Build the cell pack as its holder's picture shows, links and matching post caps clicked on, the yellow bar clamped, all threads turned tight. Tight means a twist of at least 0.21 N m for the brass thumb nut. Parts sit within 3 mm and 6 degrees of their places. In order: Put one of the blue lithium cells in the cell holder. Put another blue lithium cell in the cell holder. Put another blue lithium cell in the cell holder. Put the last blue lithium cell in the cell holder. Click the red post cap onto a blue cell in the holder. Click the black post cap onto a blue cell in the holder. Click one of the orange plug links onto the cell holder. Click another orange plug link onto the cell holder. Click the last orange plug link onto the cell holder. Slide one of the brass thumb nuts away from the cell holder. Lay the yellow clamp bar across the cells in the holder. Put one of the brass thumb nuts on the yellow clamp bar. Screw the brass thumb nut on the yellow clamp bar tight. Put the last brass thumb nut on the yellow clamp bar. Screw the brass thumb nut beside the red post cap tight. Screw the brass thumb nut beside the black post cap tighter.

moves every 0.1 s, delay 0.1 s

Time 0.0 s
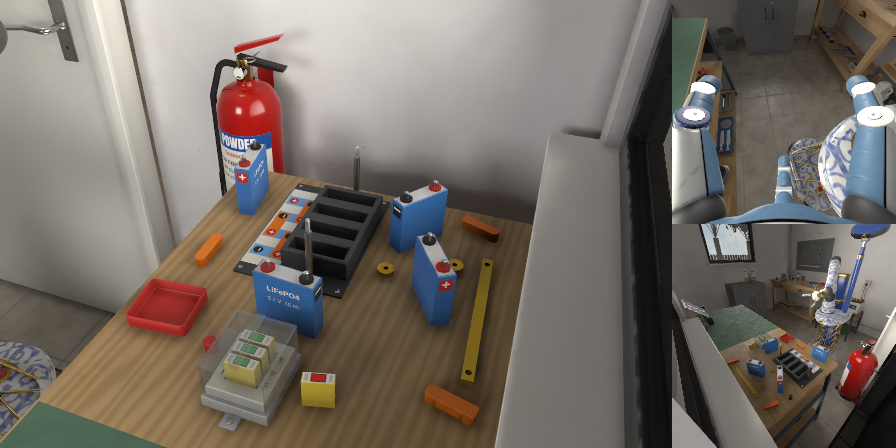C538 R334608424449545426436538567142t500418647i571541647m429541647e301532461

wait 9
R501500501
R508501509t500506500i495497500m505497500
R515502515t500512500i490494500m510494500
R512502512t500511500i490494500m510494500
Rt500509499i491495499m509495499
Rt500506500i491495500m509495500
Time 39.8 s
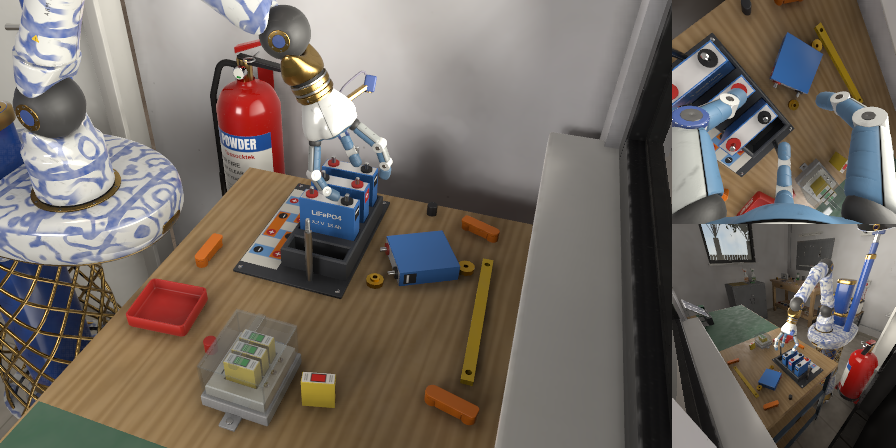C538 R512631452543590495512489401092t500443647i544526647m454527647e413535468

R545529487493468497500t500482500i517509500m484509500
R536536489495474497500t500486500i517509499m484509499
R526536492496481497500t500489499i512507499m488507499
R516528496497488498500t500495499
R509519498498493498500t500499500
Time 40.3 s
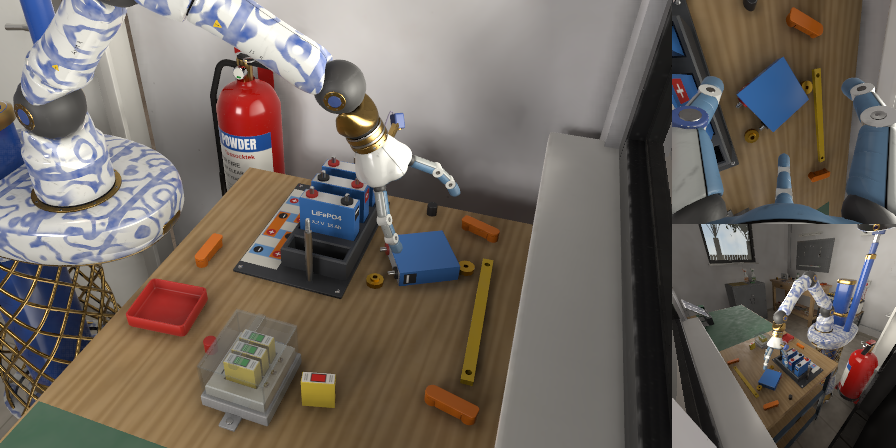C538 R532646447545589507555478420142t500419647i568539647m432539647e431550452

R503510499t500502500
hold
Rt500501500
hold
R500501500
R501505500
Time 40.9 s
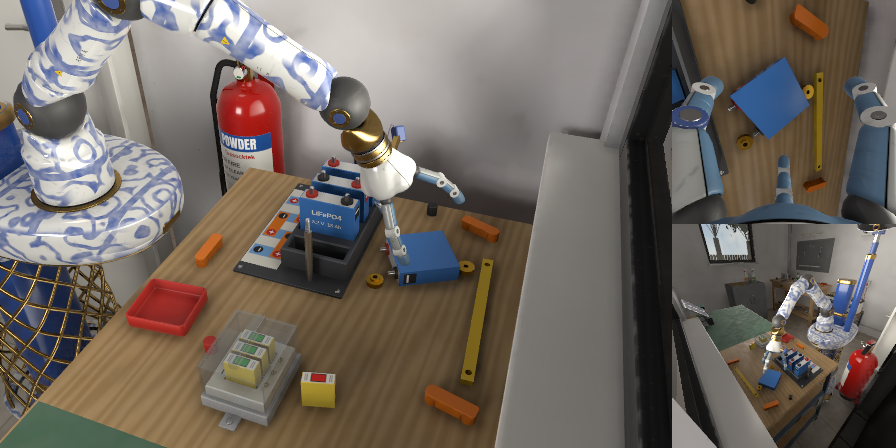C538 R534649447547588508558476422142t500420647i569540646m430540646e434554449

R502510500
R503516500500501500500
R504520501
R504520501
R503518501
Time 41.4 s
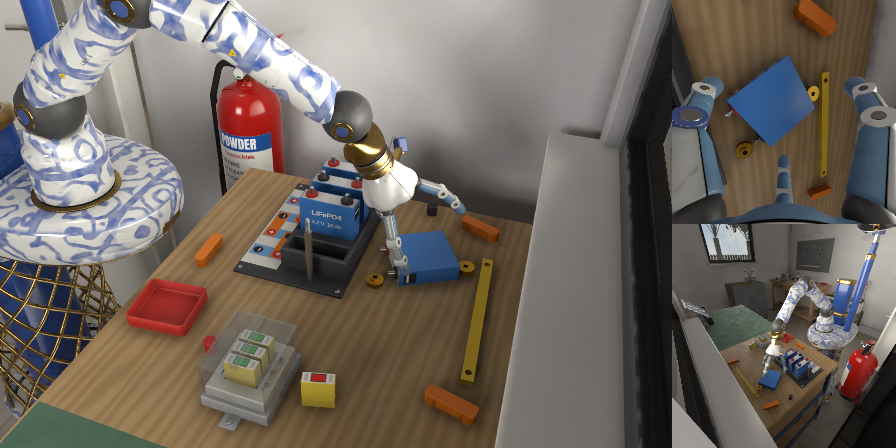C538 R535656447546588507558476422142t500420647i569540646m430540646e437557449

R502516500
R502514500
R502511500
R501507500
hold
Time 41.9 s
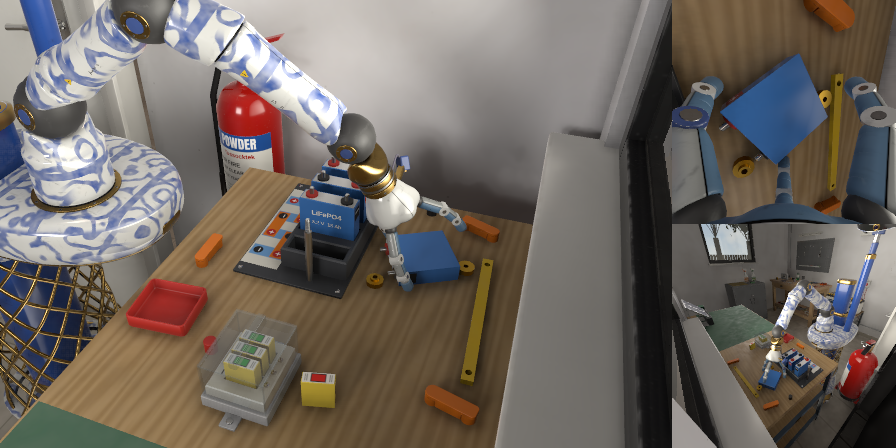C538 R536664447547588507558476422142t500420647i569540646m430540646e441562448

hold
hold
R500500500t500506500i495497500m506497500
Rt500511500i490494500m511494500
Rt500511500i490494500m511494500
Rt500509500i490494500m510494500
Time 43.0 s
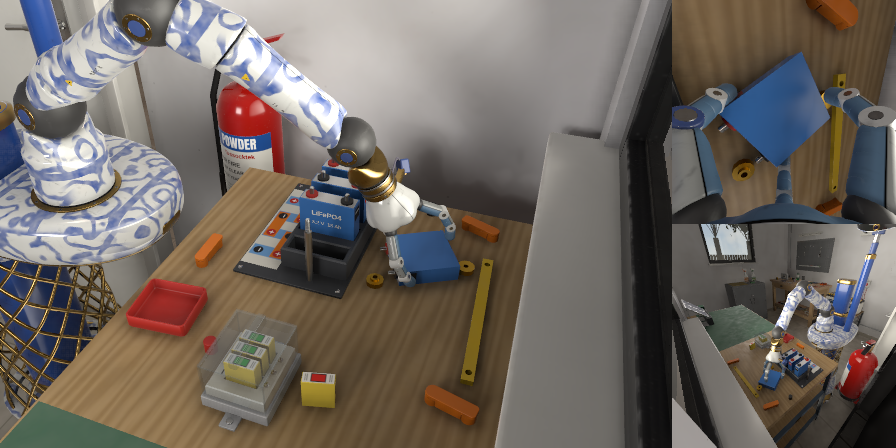C538 R536665447547588507558476422109t500434647i548528647m443533646e441562448

Rt500534498i463478489m547472490
Rt500537497i463479487m548470487
Rt500539495i471483485m548462480
Rt500545490i487493493m539456480
Rt500538493i503502504m529454485
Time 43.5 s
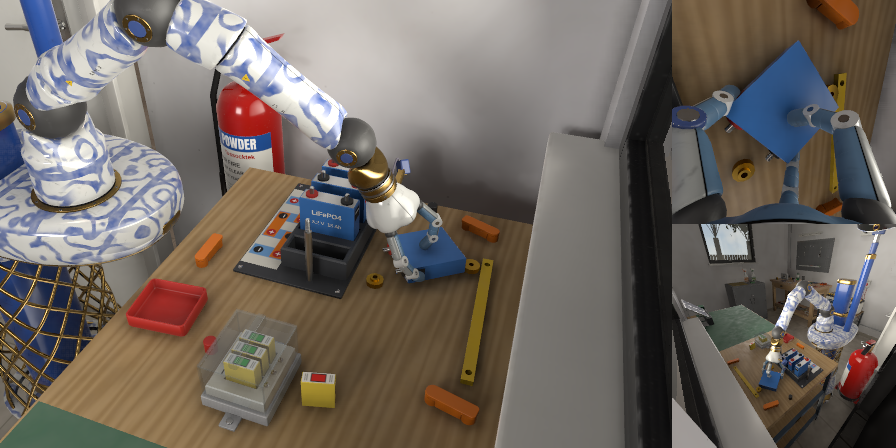C538 R536665447547588507557476422068t500438647i508505635m462540646e441562448

Rt500530496i518511512m519454490
Rt500522499i526516514m510459495
Rt501516500i527517511m506468497
Rt501514501i515508504m506476499
Rt501514501
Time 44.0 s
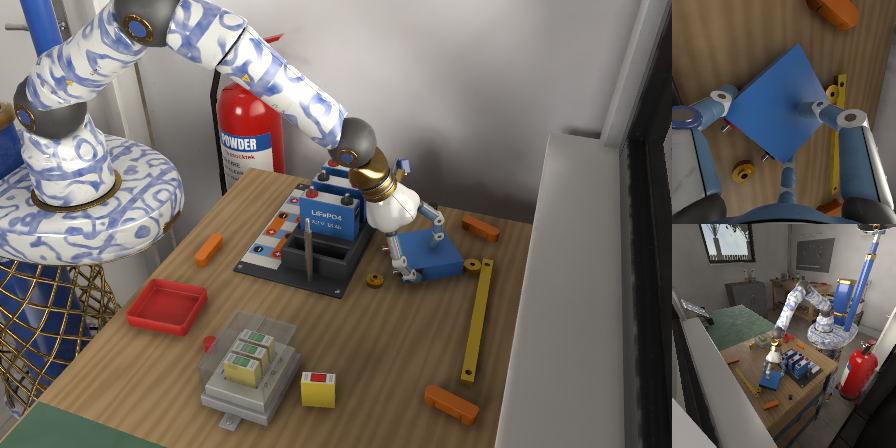C538 R536665447547588508558476422086t500436646i526516645m453535647e441562448

R499498499t501522500i494495497m519473496
R499497499t500534497i480488491m534465490
Rt500545493i469482484m546459481
Ri477487489m544459482
Rt500536496i495497499m537460486
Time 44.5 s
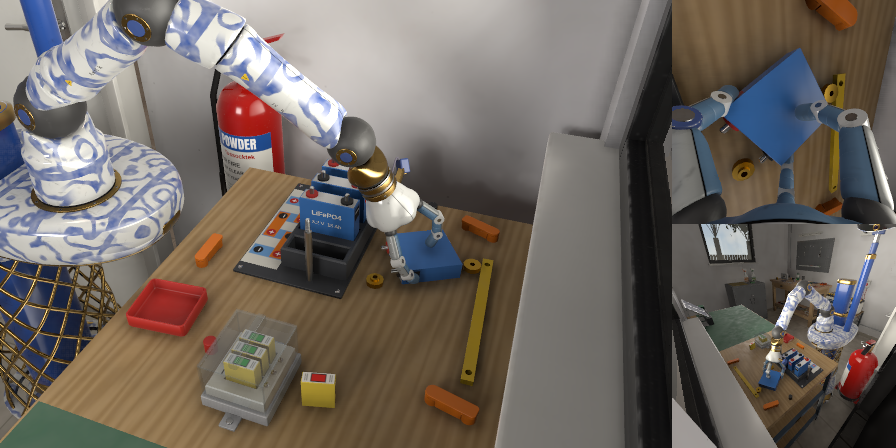C538 R536665447547588508558476422076t500438646i514508638m452536646e441562448

Rt501534496i507504506m532457487
Rt500540494i503502504m537453483
R500500500t500542493i497498499m538452482
Ri493496495m538452481
Ri495500497m538450480
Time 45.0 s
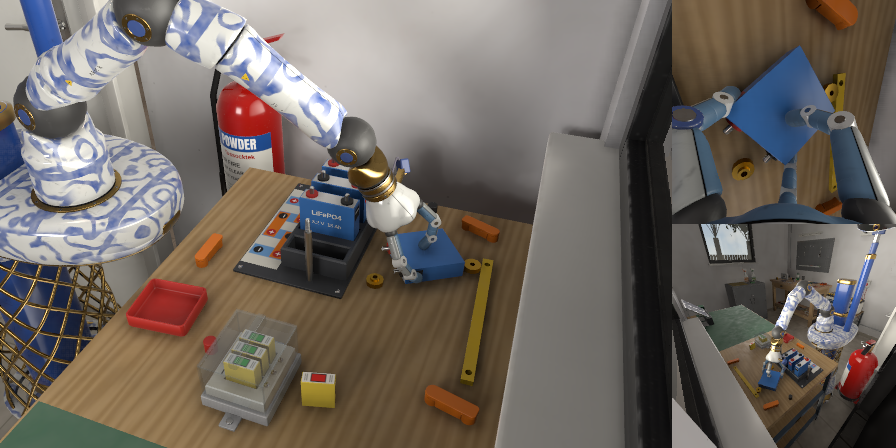C538 R536665447547588508558476422070t500439646i509505638m455538646e441562448

Ri499502500m537449480
R499498500i500500501m537450481
R499495500
R499492500i501502501m536447480
R500488500t501542493i500499499m535449481
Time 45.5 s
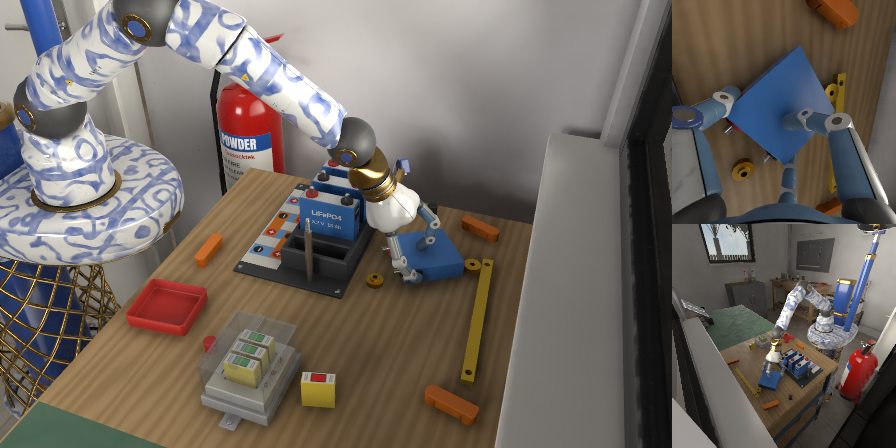C538 R536665447547588508558476422068t500439646i505504636m455538646e441562448

R500485500
R499481500t501542493m534448481
R499481500
R499482500t501542493m533447482
R500483500
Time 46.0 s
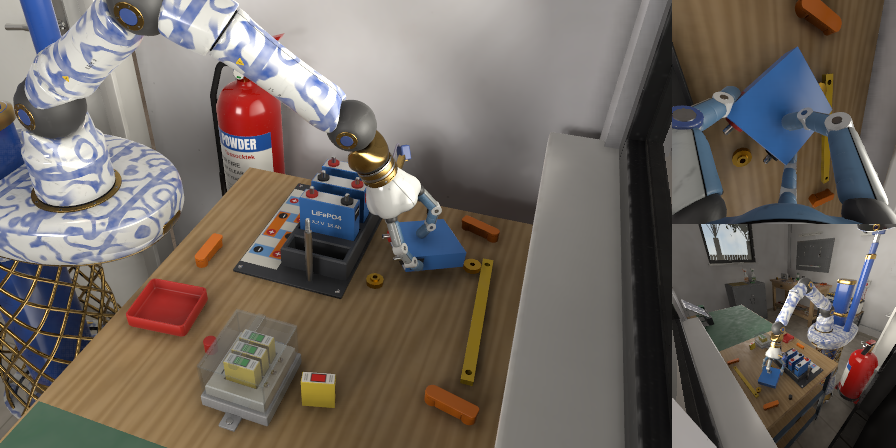C538 R536658447546588507558476422068t500439646i505503635m455538646e438559449

R499487500
R499491500500500500500
R499494500
hold
R500498500m532447482
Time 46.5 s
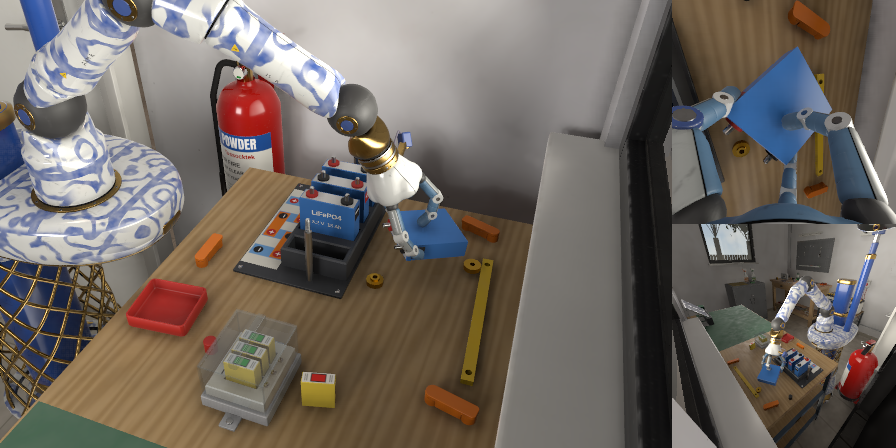C538 R536652447546588507558476422068t500439646i505503635m455538646e437556450

hold
hold
Rt501542493m531447483
hold
R500499501
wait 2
Rt501542492m530447483
hold
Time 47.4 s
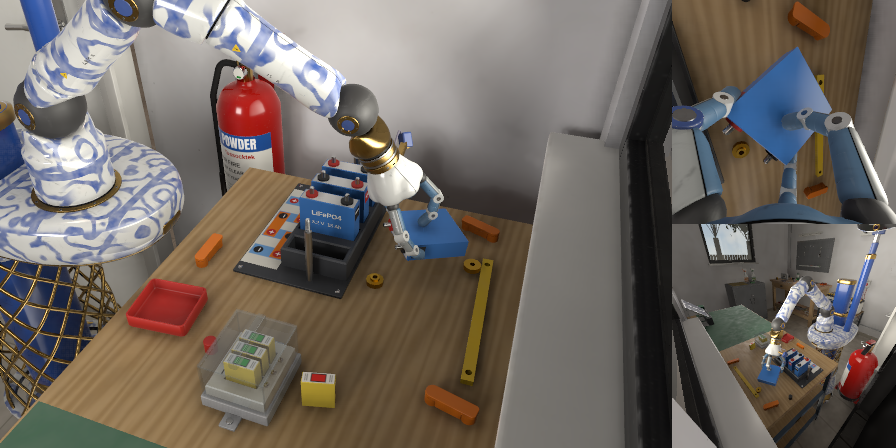C538 R536653447546588507558476422068t500439646i505503635m455538646e437556450

R500498500500502501500t501542493
R500497500500504502500
R502494501500509505500t501542493m529448484
R503492502500515509500
R506491503500520512500e518509524
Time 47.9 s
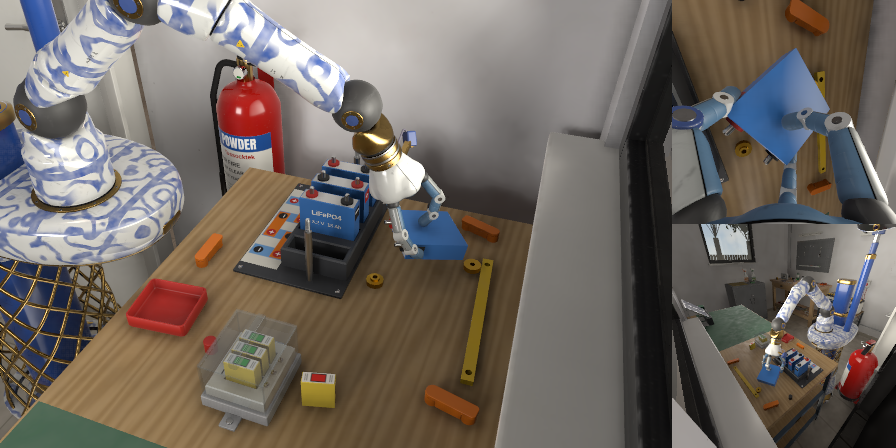C538 R537652447543590504553479418068t500440646i505503635m454538646e438556453

R507490503501524514500
R506490501502526516500
R506491502503527516500
R505494501504525514500
R504495501505521511500
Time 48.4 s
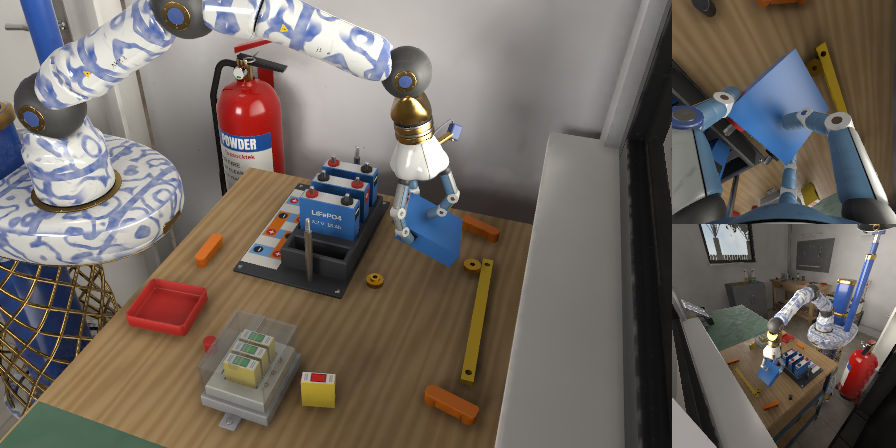C538 R539648448516598493517490402068t500440646i505503635m454538646e450567464

R503496500505517509500
R502496500504516508500
R500498500503511505500
hold
hold
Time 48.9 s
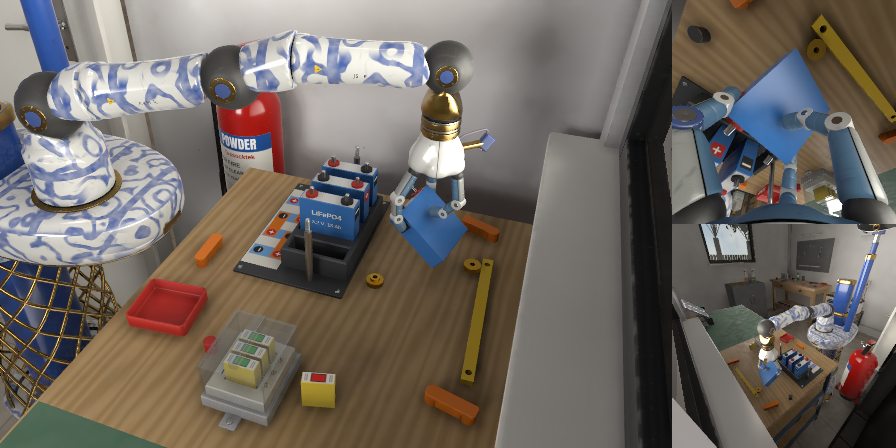C538 R540647449498600499487498401068t500440646i505503635m454538646e462595464

hold
hold
hold
R500496500501503498500e497483498
R499496500503507497500e491467496
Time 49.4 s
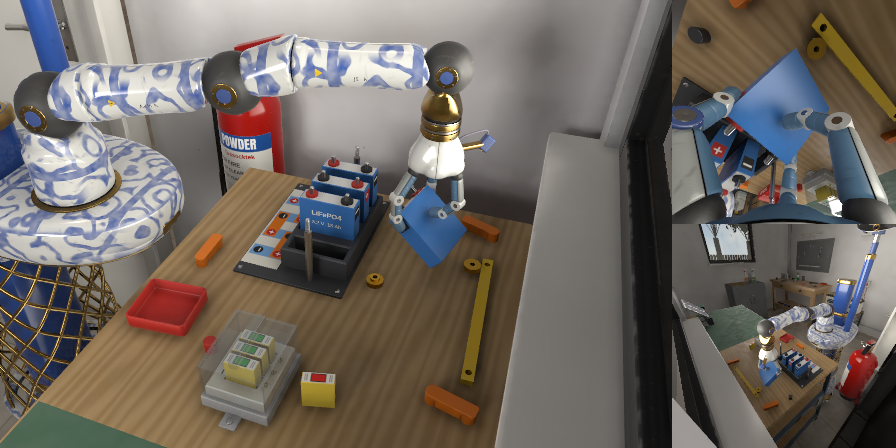C538 R540647448498600499487498401068t500440646i505503635m454538646e462595464

R497495500507513494500
R498495500510519492500
R498495501512523492500
R498496502514524492500
R497497501515524493500
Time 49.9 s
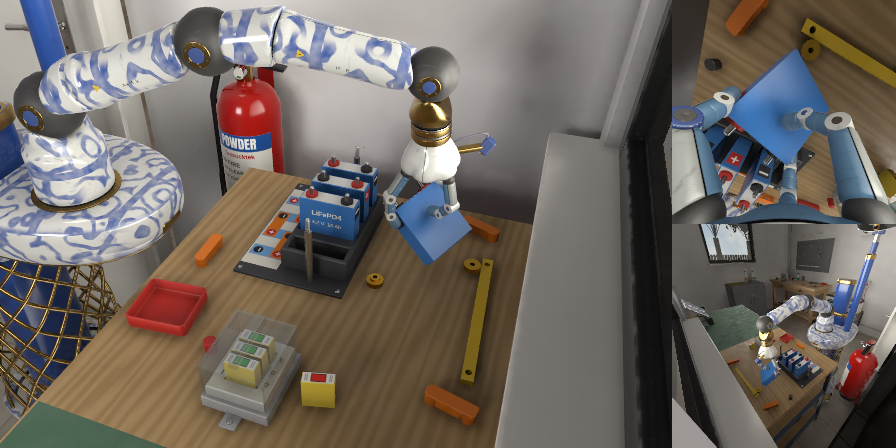C538 R540646449510599511460514409068t500440646i505503635m454539646e454576460

R497498502517524495500
R498500503518524497500
R498500503519523498500
R498501504519522499500
R498502504520522501500
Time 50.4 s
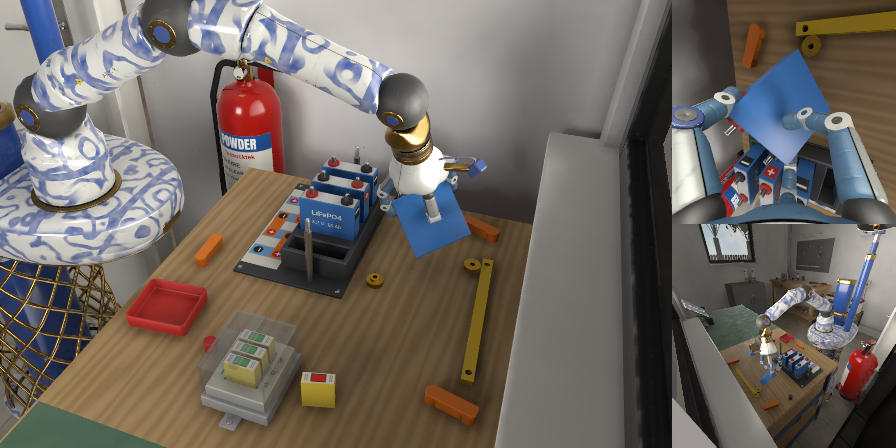C538 R539646451527591532429541444068t500441646i505503635m454539646e447567452

R498503506521520503500
R499503506522519504500
R499504507523518506500
R499504507523518507500
R499503508522516507500
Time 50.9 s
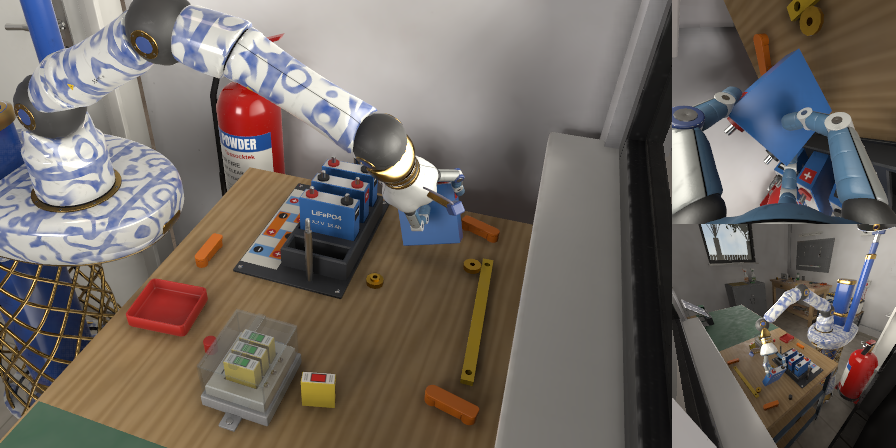C538 R539648455537577552412548492068t500441646i505503635m454539646e444568445

R499503507520514507500
R499502506516510506500
R499501503510506504500
R499499501505502502500
hold
